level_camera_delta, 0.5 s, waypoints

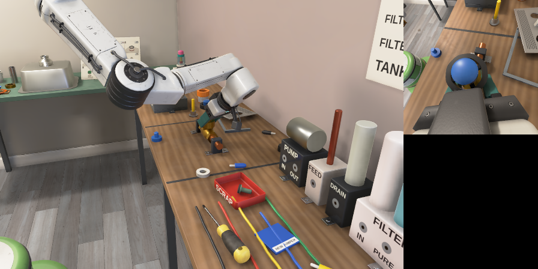R 14 417 1035, -46 71 53, 76 0 66, 45. Camera 497, -1 41 91, 100 1 0

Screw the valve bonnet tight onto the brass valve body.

R500501500500552500490
